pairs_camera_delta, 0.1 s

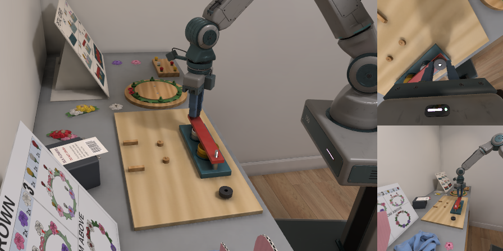R 20 -46 1077, -7 86 50, 39 -44 81, 31. Camera 586, 7 -86 -50

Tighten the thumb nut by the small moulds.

position x=+0 y=+1 z=+1 rotation rx=-2.1 ry=+26.5 rz=+15.4 grip=-10
